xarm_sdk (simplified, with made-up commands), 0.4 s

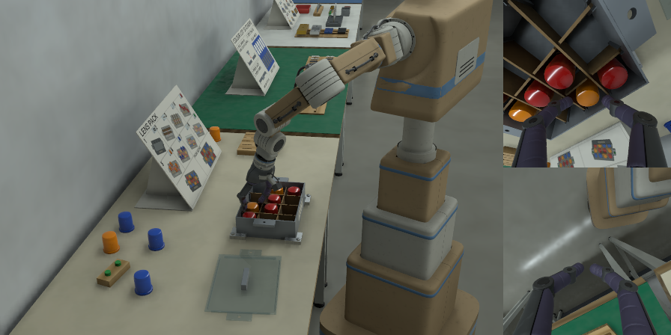R 250 -321 96, 0 1 -100, 21 98 1, 8, tips 0 -13 146, 0 12 146. L 285 533 67, 30 -3 -95, 26 96 5, 44, tips 0 31 146, 0 -30 146. Base. Camera -597 1677 933, 54 -70 -46, -80 -59 -4
right.set_servo_cartesian([250.0, -320.8, 95.7, 179.6, -0.1, 167.8])
right.set_gripper_position(56)
right.move_thumb(0.0, -13.0, 146.3)
right.move_index(0.0, 11.8, 146.4)
left.set_servo_cartesian([284.7, 532.9, 67.0, 176.7, 17.3, 163.9])
left.set_gripper_position(299)
left.move_thumb(0.0, 30.9, 145.5)
left.move_index(0.0, -30.1, 146.5)
base.move(0.0, 0.0, 0.0)

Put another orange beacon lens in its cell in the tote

right.set_servo_cartesian([249.6, -320.6, 96.0, 179.5, -0.1, 167.8])
right.set_gripper_position(57)
right.move_index(0.0, 11.6, 146.5)
left.set_servo_cartesian([285.1, 532.8, 121.2, 176.7, 17.3, 164.0])
left.set_gripper_position(302)
left.move_thumb(0.0, 31.0, 146.0)
left.move_index(0.0, -30.2, 146.7)
